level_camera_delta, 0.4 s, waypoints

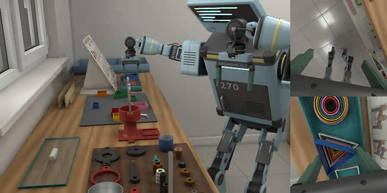R -100 401 1933, 0 100 0, -100 0 -9, 77. L 325 277 1098, 0 100 0, -78 0 63, 110. Base. Camera 1328, -1 28 96, 100 2 0

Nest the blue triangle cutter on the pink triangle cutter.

R497510507501499500495 L500500500 B500500500
